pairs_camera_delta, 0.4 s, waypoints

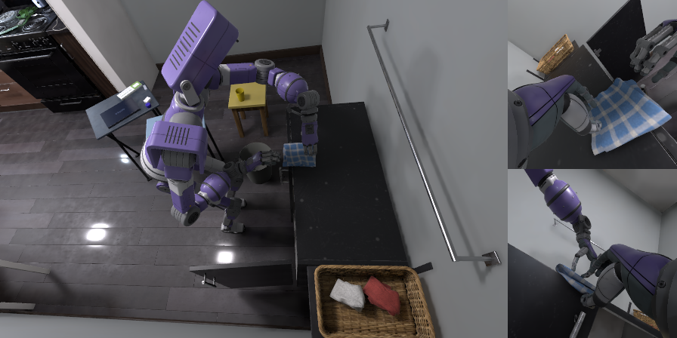R 102 -45 1126, 98 7 20, 21 -52 -83, 50, tips 15 14 124, 21 79 126, 4 80 126, -12 80 122. L 242 -91 1084, 22 50 84, 4 -86 50, 28, tips 15 -25 124, 21 -68 125, 4 -68 125, -13 -69 122. Base. Camera 1750, -15 -52 -84

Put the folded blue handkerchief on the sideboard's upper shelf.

R: position x=+19 y=-17 z=+14 rotation rx=+0.5 ry=+2.3 rz=+4.5 grip=-1 thumb thumb_x=+0 thumb_y=+0 thumb_z=+0 ring ring_x=+0 ring_y=+0 ring_z=+0 | L: position x=-2 y=+14 z=+24 rotation rx=-1.4 ry=-0.6 rz=+0.0 grip=+1 thumb thumb_x=+0 thumb_y=+0 thumb_z=+0 index index_x=+0 index_y=+0 index_z=+0 middle middle_x=+0 middle_y=+0 middle_z=+0 ring ring_x=+0 ring_y=+0 ring_z=+0 | base forward=+0 left=+0 turn_left=+0.0
